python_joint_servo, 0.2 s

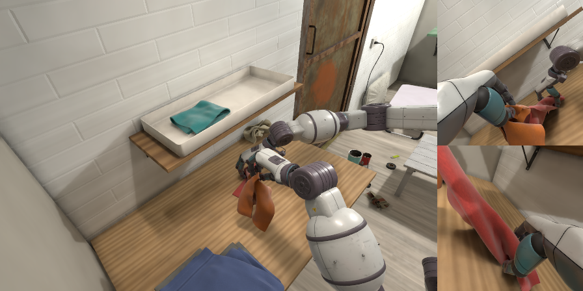R joints 92 35 -63 79 51 -53 28, 941 -139 24, 8 12 -99, 96 26 11, 31, tips 21 32 154, 30 84 154, 6 83 154. L joints 78 28 -29 109 40 -68 12, 840 61 246, 41 -22 -89, -75 47 -46, 0, tips 22 -51 151, 31 -70 154, 6 -72 155. Torso joints 373. Base. Camera 689 638 844, 36 -71 -61, -92 -37 -11
right.servo_j([1.614, 0.611, -1.095, 1.384, 0.896, -0.924, 0.489])
right.gripper.move(0.031)
right.move_thumb(0.021, 0.032, 0.154)
right.move_index(0.030, 0.084, 0.154)
right.move_middle(0.006, 0.083, 0.154)
left.servo_j([1.357, 0.486, -0.511, 1.907, 0.693, -1.180, 0.209])
left.gripper.move(0.000)
left.move_thumb(0.022, -0.051, 0.151)
left.move_index(0.031, -0.070, 0.154)
left.move_middle(0.006, -0.072, 0.155)
torso.move(0.373)
base.move(0.000, 0.000, 0.000)

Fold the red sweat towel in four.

right.servo_j([1.600, 0.613, -1.099, 1.382, 0.883, -0.907, 0.491])
right.gripper.move(0.043)
right.move_thumb(0.017, 0.020, 0.155)
right.move_index(0.030, 0.083, 0.155)
right.move_middle(0.006, 0.083, 0.155)
left.servo_j([1.361, 0.493, -0.504, 1.911, 0.705, -1.188, 0.208])
left.move_thumb(0.025, -0.077, 0.139)
left.move_index(0.029, -0.049, 0.145)
left.move_middle(0.007, -0.060, 0.149)
